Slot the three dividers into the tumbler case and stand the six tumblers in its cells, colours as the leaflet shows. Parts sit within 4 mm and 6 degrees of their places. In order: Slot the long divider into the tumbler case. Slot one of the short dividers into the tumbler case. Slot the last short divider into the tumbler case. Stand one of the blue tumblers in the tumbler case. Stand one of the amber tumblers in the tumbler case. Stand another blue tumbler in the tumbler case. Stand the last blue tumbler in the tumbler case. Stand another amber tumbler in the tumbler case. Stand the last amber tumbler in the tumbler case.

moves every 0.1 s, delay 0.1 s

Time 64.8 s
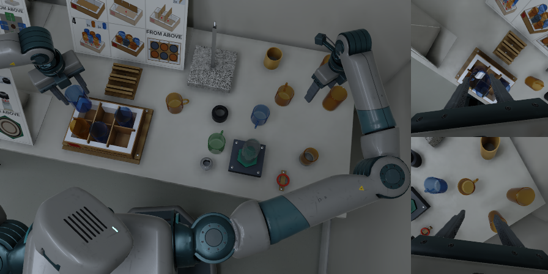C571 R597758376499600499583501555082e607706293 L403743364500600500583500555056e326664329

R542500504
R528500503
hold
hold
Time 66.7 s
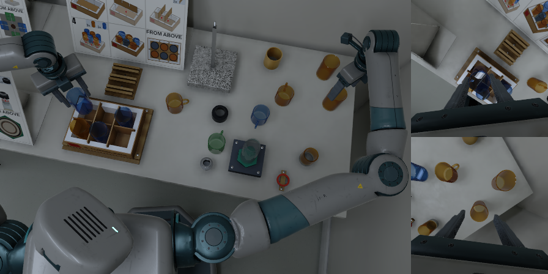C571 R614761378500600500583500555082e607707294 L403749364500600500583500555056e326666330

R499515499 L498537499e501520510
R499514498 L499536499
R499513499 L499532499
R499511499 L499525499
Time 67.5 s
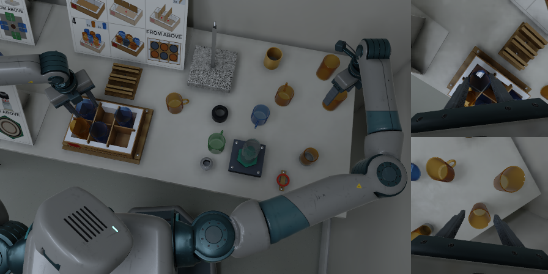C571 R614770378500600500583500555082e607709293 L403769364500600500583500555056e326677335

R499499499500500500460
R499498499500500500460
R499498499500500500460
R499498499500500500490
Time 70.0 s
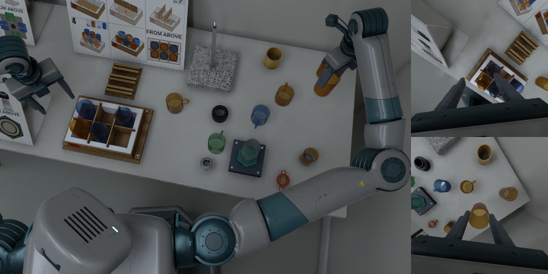C571 R594739377500600500583500555056e605700297 L388743357500600500583500555082e314666319

R432496495 L449503475e462516460
R432499495 L456504478
R432500495 L465504483
R432500494 L476503489
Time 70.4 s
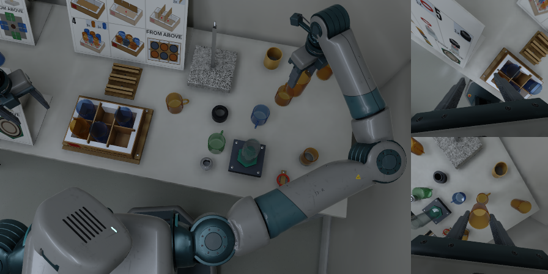C571 R570737375501600500583499555056e603699302 L371743349501600500583499555082e300672304

R432500494e486494526
R432500492 L495500497
R432500491
R432499490
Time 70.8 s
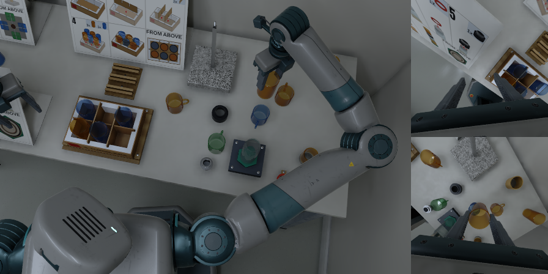C571 R547737373501600500583500555056e599698310 L366744347500600500583500555082e296675299

R431499489
R432499488e473485534
R432500487e472480532
R433500485e468479533
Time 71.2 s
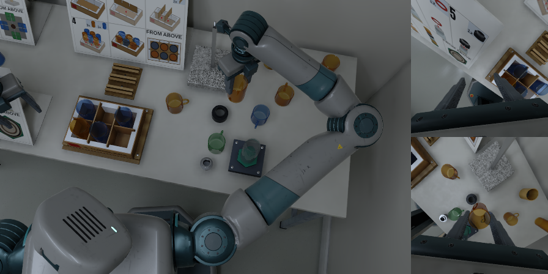C571 R523737370501600500583500555056e591695322 L366744347500600500583500555082e296675299

R433500484e465484535
R434499483e461487536
R434500482e458488536
R435500481
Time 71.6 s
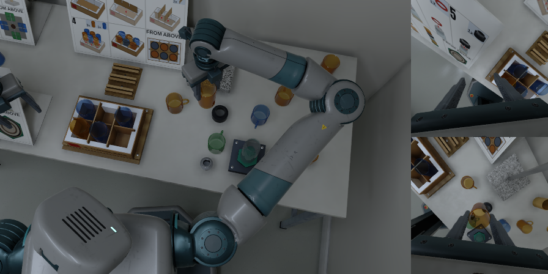C571 R500737364501600500583500555056e579688333 L366744347500600500583500555082e296674299

R435499479
R436499479
R436499478
R436499478500500500500
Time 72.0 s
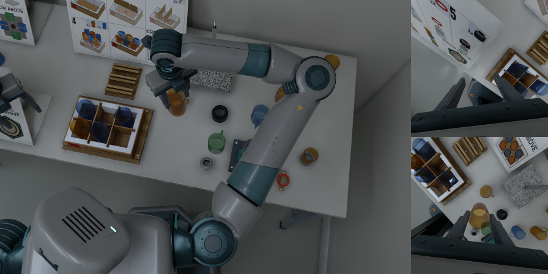C571 R477737358500600500583500555056e562683345 L366744347500600500583500555082e296674299

R436499477e440487525
R437499477e439486521
R437499477e438486517
R439501478
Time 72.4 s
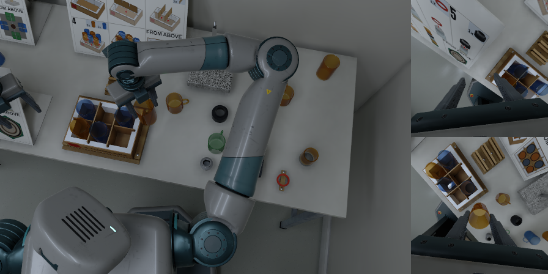C571 R454737350501600500583499555056e541678354 L366744347500600500583500555082e296675299

R441505479
R451511482
R466516487
R482516492
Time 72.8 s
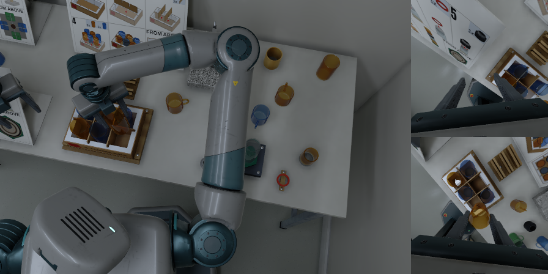C571 R434740343501600500583499555056e519675359 L366744347500600500583500555082e296675299

R494510496
hold
hold
hold
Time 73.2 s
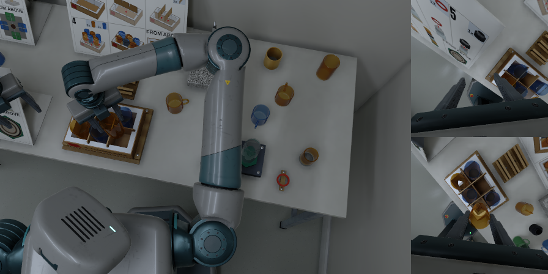C571 R431743342500600500583500555056e514677360 L366744347500600500583500555082e296674299

hold
hold
R502499499 L502499499
R503499500 L503498499
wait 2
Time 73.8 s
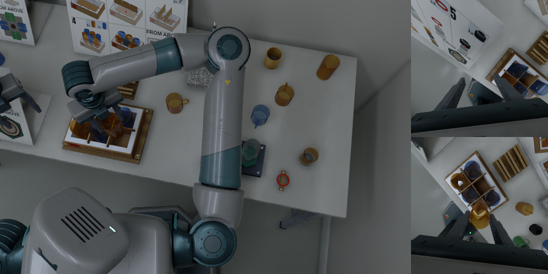C571 R431743342500600500583500555056e514678360 L366744347500600500583500555082e296674299

L501499499
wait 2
R502509498
R502519497
R502528497
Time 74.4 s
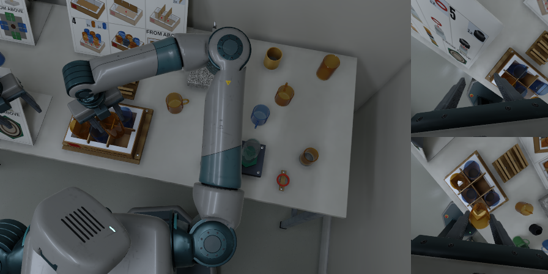C571 R432744342500600500583500555056e514678360 L366744347500600500583500555082e296674299

R501532497
R501535498500500501500
R501536498
R501535499
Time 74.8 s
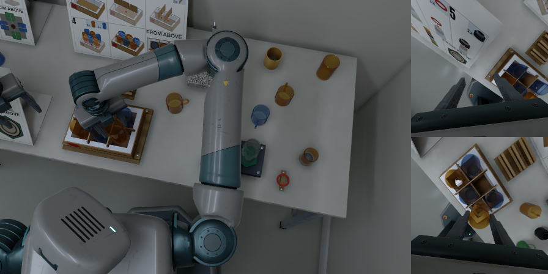C571 R432755341500600500583500555056e514685362 L366744347500600500583500555082e296674299

R501532499
R501525499
R501517499
hold
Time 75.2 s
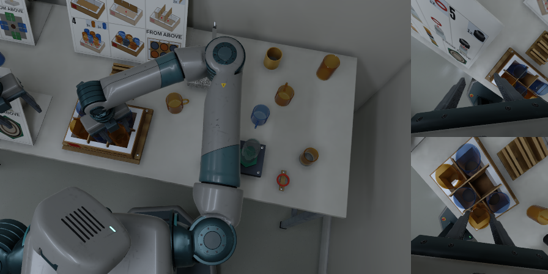C571 R432767341500600500583500555056e514693364 L366744347500600500583500555082e296674299

R501503499
hold
hold
R501500499500500500526
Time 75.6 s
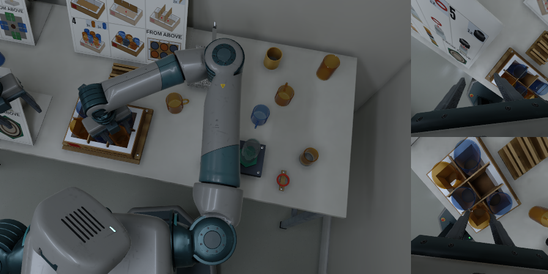C571 R432770341500600500583500555056e514695364 L366744347500600500583500555082e296674299

hold
hold
hold
R501497499
R501486499
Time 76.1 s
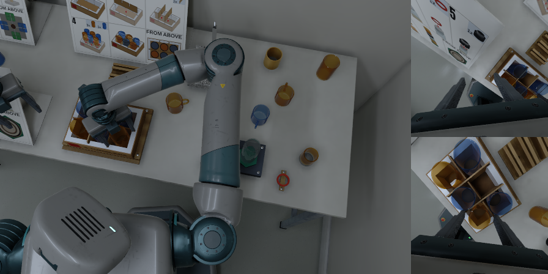C571 R432770341500600500583500555082e513695364 L366744347500600500583500555082e296674299

R502473499
R509460502
R520455506e523470492
R537464512
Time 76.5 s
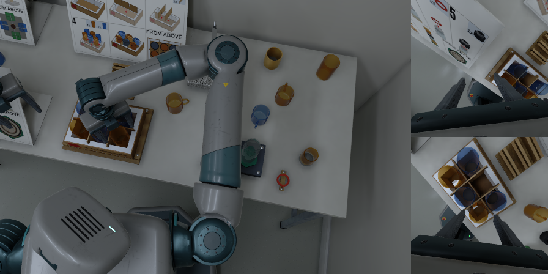C571 R433760342500600500583500555082e515690363 L366744347500600500583500555082e296674299

R552479517
R562493521
R566500523
R566502523
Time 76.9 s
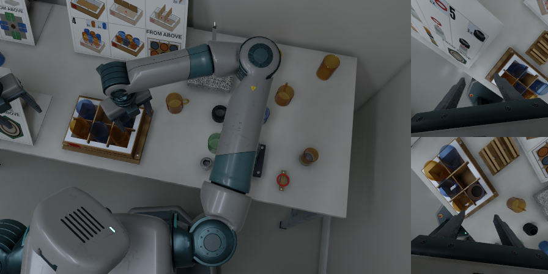C571 R451753348499600500583501555082e533685359 L366744347500600500583500555082e296674299

R565502522
R565501522
R565501522
R566502522e552509467
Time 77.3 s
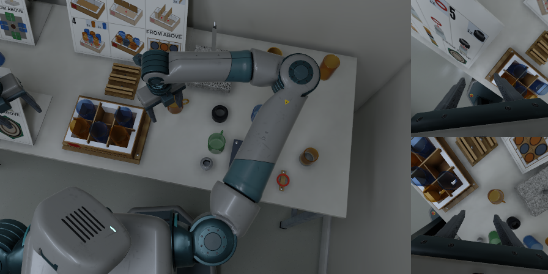C571 R474754357499600500583501555082e556690350 L366744347500600500583500555082e296674299

R566502522
R565502523
R565502523
R565502523
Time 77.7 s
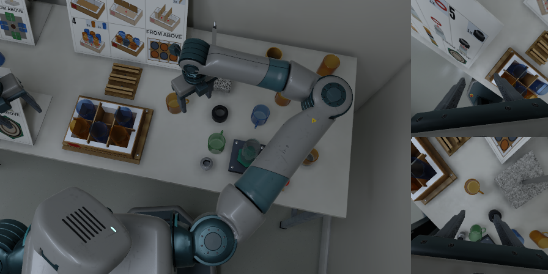C571 R497755365499600499583501555082e575694338 L366744347500600500583500555082e296674299

R565501522
R565501522e528507469
R565501522e524505471
R564502523e520504474
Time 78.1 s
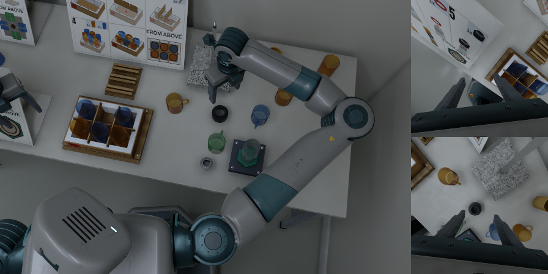C571 R520756374499600499583501555082e588697326 L366744347500600500583500555082e296674299

R564502523
R565501523
R565501523
R564501523
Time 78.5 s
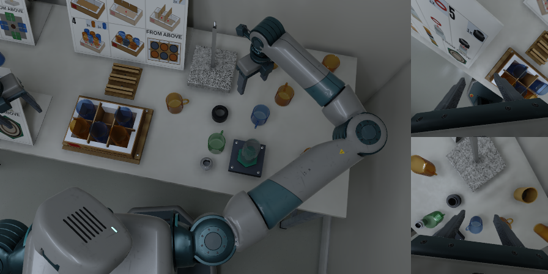C571 R543757382499600499583501555082e595699317 L366744347500600500583500555082e296675299

R564502523
R564502523e503500495
R564501523
R564501523
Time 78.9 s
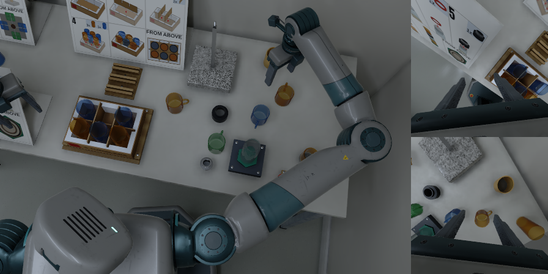C571 R566758391499600499583502555082e597701313 L367744347500600500583500555082e296675299

R564501523
R563501523
R563501524
R562501523e484498523
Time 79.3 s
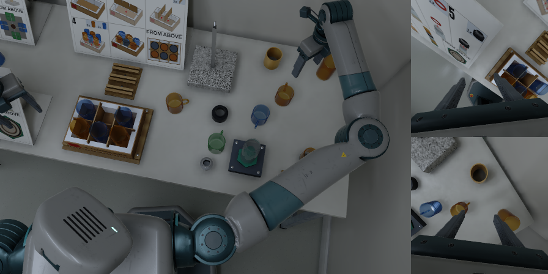C571 R589758399498600499583502555082e596701314 L367744347500600500583500555082e296675299

R559501522e479495529
R549500519
R536499515
R520499508
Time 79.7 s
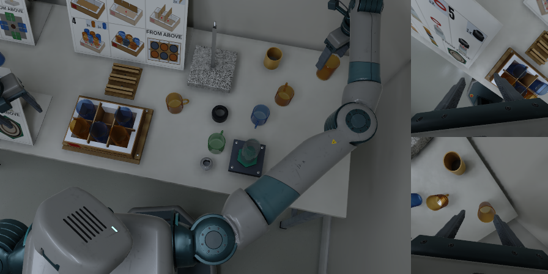C571 R609759406498600499583502555082e590700323 L367744347500600500583500555082e296674299

hold
R501498501
hold
hold
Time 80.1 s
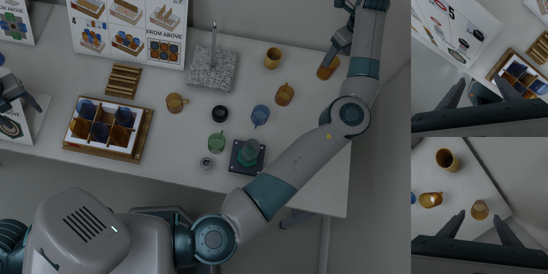C571 R613759408499600500583501555082e587700327 L367744347500600500583500555082e296674299

R497506501
R497513502501500499500
R497520502
R498522501
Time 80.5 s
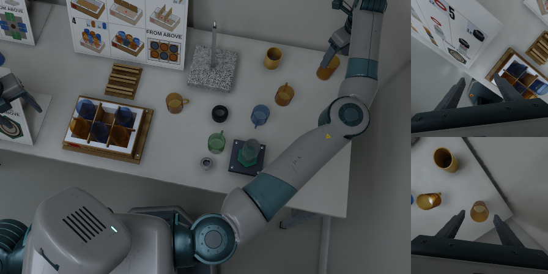C571 R612762409500600500583500555082e587701327 L367744347500600500583500555082e296674299

R499521500
R499517499
R499510499
hold
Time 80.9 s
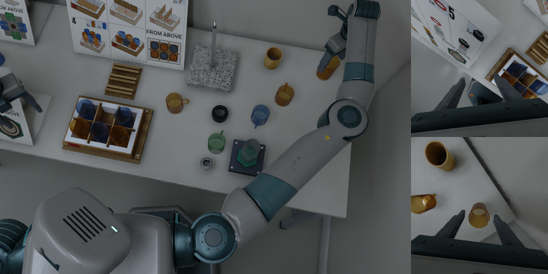C571 R612770409500600500583500555082e587705327 L367744347500600500583500555082e296674299

hold
R499499499500500500460
R499499498500500500460
R499499498500500500460
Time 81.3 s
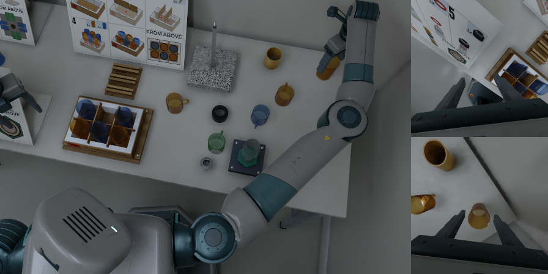C571 R612771409500600500583500555067e588705327 L367744347500600500583500555082e296674299

R499498498500500500460
R499498499500500500490
R499498499500500500490
R499498499500500500490
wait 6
R497497498
hold
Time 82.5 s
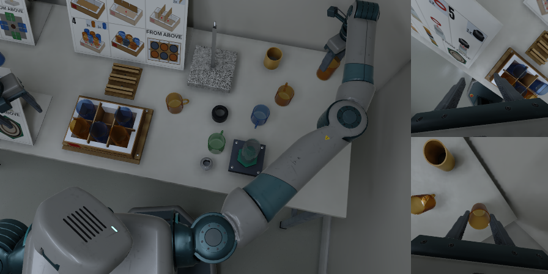C571 R612771409500600500583500555057e588705327 L367744347500600500583500555082e296674299

hold
hold
R499486499
R498473499
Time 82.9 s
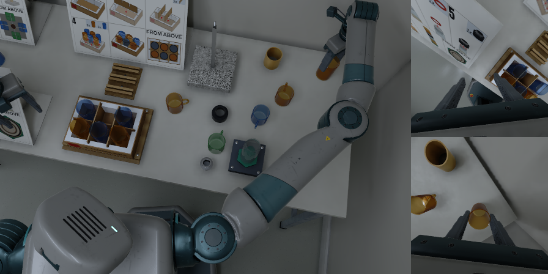C571 R612770409500600500583500555057e588705326 L367744347500600500583500555082e296674299

R494455497
R489444494e498474499
R480439491
R470442487
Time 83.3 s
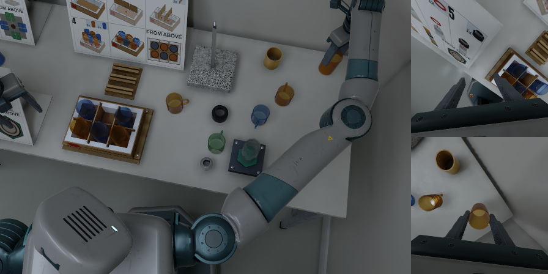C571 R610758408500600501583499555057e588700326 L367744347500600500583500555082e296674299

R459452483
R450463479
R443476477e510494484
R439486475
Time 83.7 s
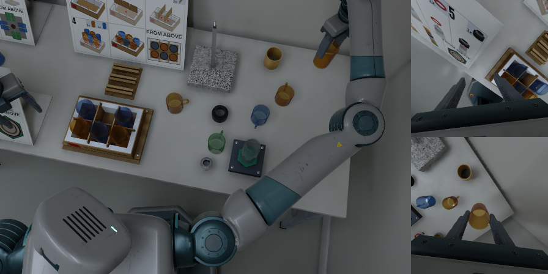C571 R597740404501600501583499555057e592693320 L367744347500600500583500555082e296674299

R436494474
R436498474
R435500474
R435500474e499500502
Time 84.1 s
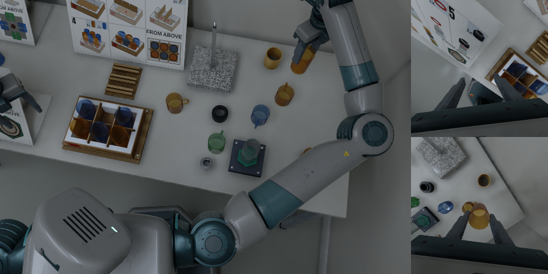C571 R576737395501600501583498555057e595693315 L367744347500600500583500555082e296675299

R435500475e496496505
R435499476
R435500476
R434500478
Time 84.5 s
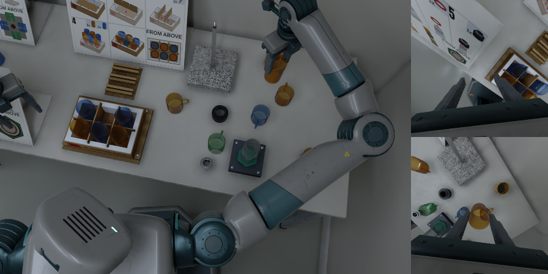C571 R554737387501600501583499555057e595692315 L367744347500600500583500555082e296675299

R434500479
R434500480e480492525
R433500480e477490527
R433500481e473488529
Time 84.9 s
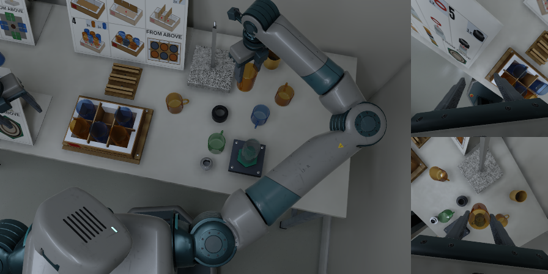C571 R531737379501600501583499555057e590690322 L367744347500600500583500555082e296674299

R433500482
R433499484
R432499485
R433500486
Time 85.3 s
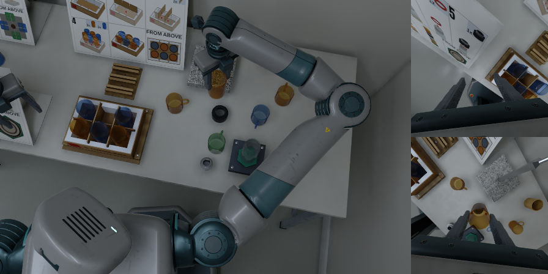C571 R508737373501600501583499555057e580686332 L366744347500600500583500555082e296674299

R433500486e454487533
R433500487
R433499489
R433499490
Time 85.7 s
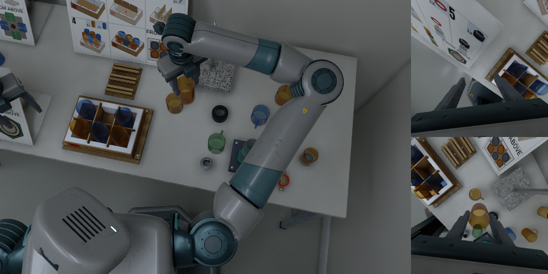C571 R484738369501600500583499555057e564682344 L366744347500600500583500555082e296674299

R434499490
R434499490
R434499491e438491520
R434499491e437492517
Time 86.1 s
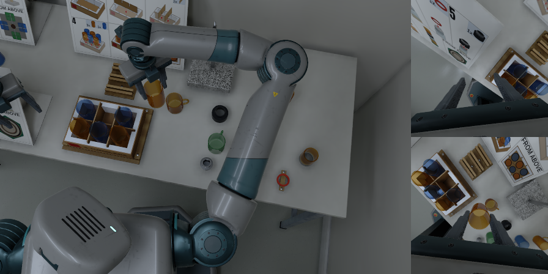C571 R460738366501600500584499555057e543678354 L366744347500600500583500555082e296674299

R434499491e436494514
R434500491e436496511
R436503491e437499508
R442508492e442502505
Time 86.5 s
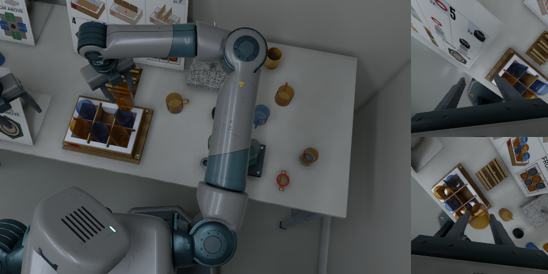C571 R436738363501600500583499555057e520675359 L366744347500600500583500555082e296674299

R457514494
R473518496
R489514498
hold
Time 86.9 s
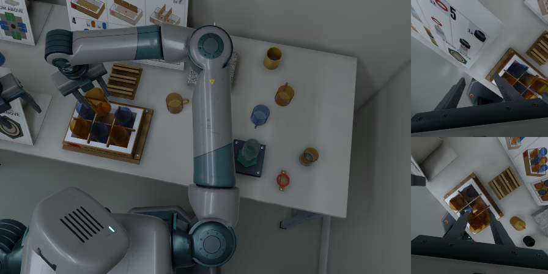C571 R419742360501600500583499555057e504677360 L366744347500600500583500555082e296674299

hold
hold
hold
hold
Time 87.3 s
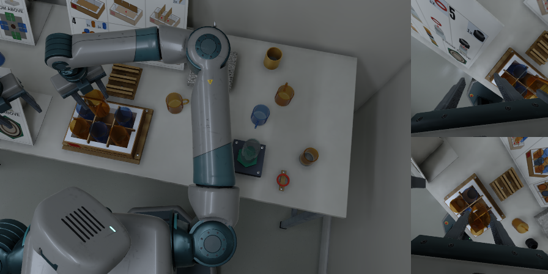C571 R418744360500600500583500555057e503678360 L366744347500600500583500555082e296674299

hold
R502500499
R503500499
hold
hold
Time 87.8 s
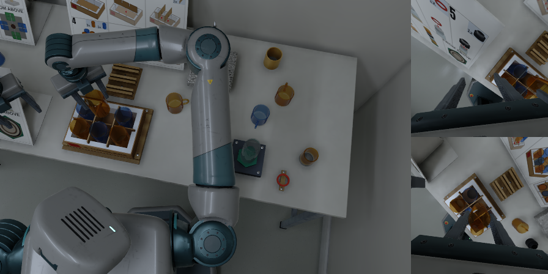C571 R418744360500600500583500555057e503678361 L366744347500600500583500555082e296674299

hold
R501508500
R502517500
R502527500
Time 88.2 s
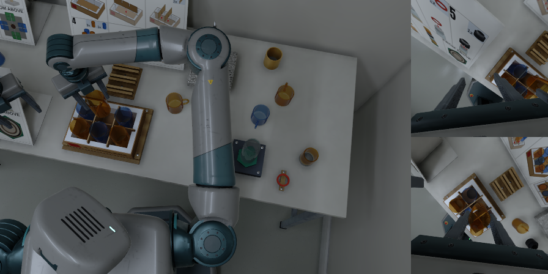C571 R418746361500600500583500555057e503679361 L366744347500600500583500555082e296674299

R502531500
R502534499
R501535499
R502533499
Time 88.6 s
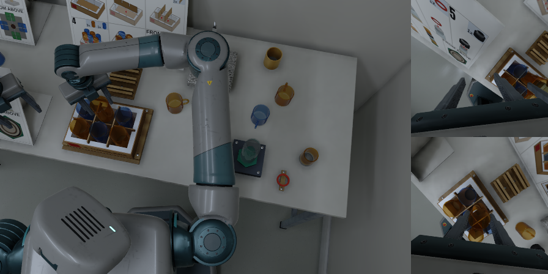C571 R419757361500600500583500555057e503685362 L366744347500600500583500555082e296674299

R501530499e498517503
R501523499
R501516499
R501508499
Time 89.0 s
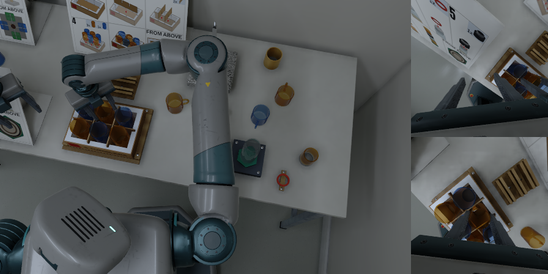C571 R419768361500600500583500555057e503692364 L366744347500600500583500555082e296674299

hold
hold
hold
R501499499500499500525
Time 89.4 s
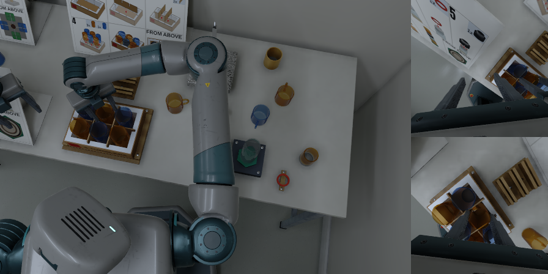C571 R419769361500600500583500555057e503693364 L366744347500600500583500555082e296674299

hold
hold
hold
R501498499
R501490499
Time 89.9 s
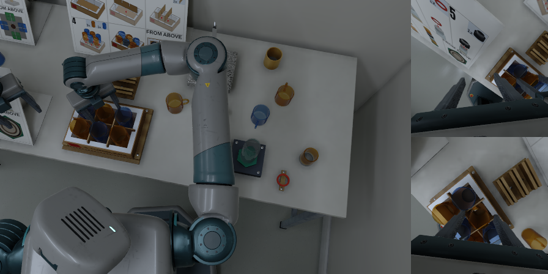C571 R419769361500600500583500556082e503693364 L366744347500600500583500555082e296674299

R501480499
R501467499
R501458499
R501453499
